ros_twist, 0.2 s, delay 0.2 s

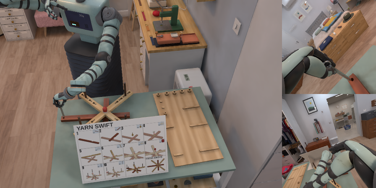R 343 71 499, -2 91 -42, 100 3 4, 81, tips 13 -10 103, 18 89 104, 3 90 105. L 663 181 128, 5 -17 -98, -39 90 -17, 0, tips 12 -33 104, 20 -47 106, 5 -44 105. Base. Camera 1385 941 1185, -65 -25 -72, -36 93 -1

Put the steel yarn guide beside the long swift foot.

right_twist: {linear: {x: -0.002, y: 0.003, z: 0.000}, angular: {x: 0.00, y: 0.00, z: 0.00}}
right_gripper: {position: 0.081}
right_thumb: {thumb_x: 0.000, thumb_y: 0.000, thumb_z: 0.000}
right_index: {index_x: 0.000, index_y: 0.000, index_z: 0.000}
right_middle: {middle_x: 0.000, middle_y: 0.000, middle_z: 0.000}
left_twist: {linear: {x: -0.001, y: 0.005, z: 0.000}, angular: {x: 0.00, y: -0.01, z: -0.02}}
left_gripper: {position: 0.001}
left_thumb: {thumb_x: 0.000, thumb_y: 0.000, thumb_z: 0.000}
left_index: {index_x: 0.000, index_y: 0.000, index_z: 0.000}
left_middle: {middle_x: 0.000, middle_y: 0.000, middle_z: 0.000}
cmd_vel: {linear: {x: 0.000, y: 0.000}, angular: {z: 0.00}}
